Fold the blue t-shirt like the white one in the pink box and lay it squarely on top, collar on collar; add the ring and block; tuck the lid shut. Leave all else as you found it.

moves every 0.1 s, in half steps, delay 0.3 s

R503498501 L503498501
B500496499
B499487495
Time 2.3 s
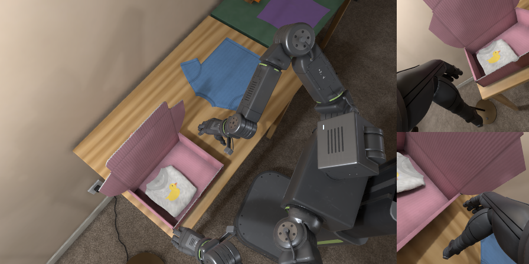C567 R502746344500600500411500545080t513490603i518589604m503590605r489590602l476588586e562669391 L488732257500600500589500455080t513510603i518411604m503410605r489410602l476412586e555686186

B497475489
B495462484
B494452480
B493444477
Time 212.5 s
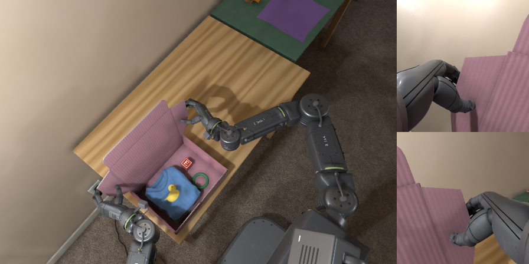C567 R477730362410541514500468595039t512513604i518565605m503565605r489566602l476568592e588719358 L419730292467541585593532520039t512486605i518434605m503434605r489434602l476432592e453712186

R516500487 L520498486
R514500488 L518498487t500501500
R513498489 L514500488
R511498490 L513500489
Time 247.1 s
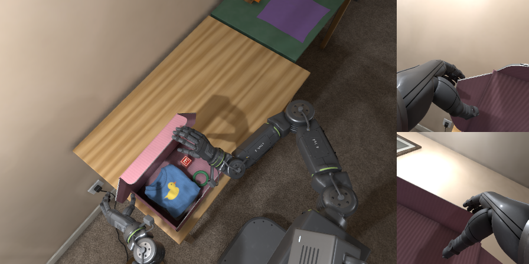C567 R477710326405511531494401515080t513489603i518589604m503589605r489590602l477588586e580727356 L431721286487548587597522502059t513497604i518425605m503424605r490424602l477422591e457704173

R540498527461498493500t500502501i500498501m500498500l500499501
R539498530461498493500t500505501i500496501m500499500
R538500532461500493500t500512503i500490503m500497501r500498501l500497501
R536500531461500493500t500524503i499484502m500493500r500496501l500494503
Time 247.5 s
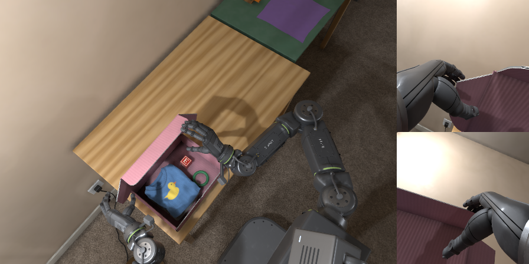C567 R484710330406523526489409539080t513490603i518589604m503589605r490591602l477587586e587728357 L431721286487548587597522502059t513497604i518425605m503424605r490424602l477422591e457704173

R532500533461500493500t500525503i499484502m500492501
R527502536461498493500t501530498i499482500m500491500r500496501
R524508539460498491500m500495501
R518514545458498492500t501518494i500490498m500489498r500497500
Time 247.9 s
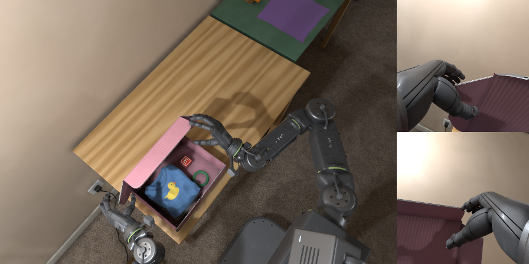C567 R490710336407533518484422560054t513511607i518574607m503582606r490587603l477582589e596725357 L432721286487548587597522502059t513497604i518425605m503424605r490424602l477422591e457704173

R515518548457500490500t499491499i501496499m500482499r500477499l500481502e541480497
R510522551457500490500t499481500i501504499m500490499r500482499l500487502
R505522551457500490500t499485501i500502500m500492500r500485499l500488501
R500520545458498492500t500489500i500506500m500503500r500499499l500502500
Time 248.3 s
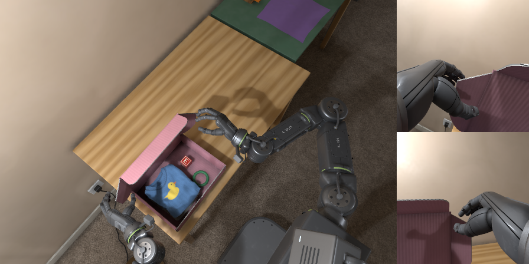C567 R494713344409541507480441578019t514532603i517560606m503569605r490578604l477576591e604722357 L432721286487548587597522502059t513497604i518425605m503424605r490424602l477422591e457704173

R495516536461498493500t500489500i500510500m500509500r500507499l500508500
R489512523470500495500t500487500i500512500m500512500r500511500l500511499
R485510514482500496500m500509500
R479508506489500496500r500504500
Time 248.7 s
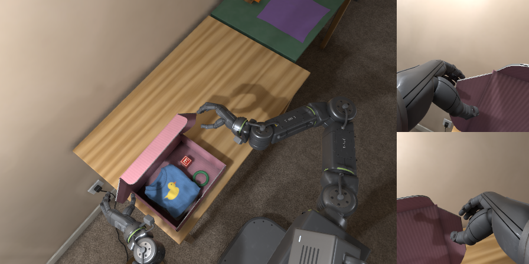C567 R494718352412546493476467591046t513510605i518569606m503569605r490570602l477572592e608720356 L432721286487548587597523502059t513497604i518425605m503424605r490424602l477422591e457704173

R476506501492500497500l500501500
R470504495493500499500
R470502490493500499500
R479502490
